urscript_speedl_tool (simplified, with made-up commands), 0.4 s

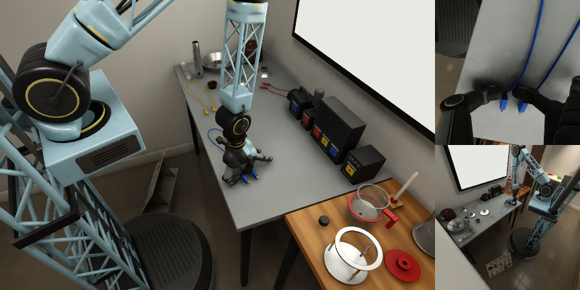R 45 758 564, 11 99 -1, 74 -7 66, 15, tips 0 -20 156, 30 125 157, 0 19 160, -30 123 158. Base. Camera 1562, -4 72 69, 100 6 0

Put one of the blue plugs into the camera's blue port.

speedl(in_tool([0.002, 0.000, 0.002, 0.00, 0.00, 0.00]), a=5)
rq_move(245)
set_thumb([0.000, 0.013, -0.003])
set_index([0.000, 0.000, 0.000])
set_middle([0.000, -0.015, 0.000])
set_ring([0.000, 0.000, 0.000])
set_base([0.000, 0.000, 0.000])
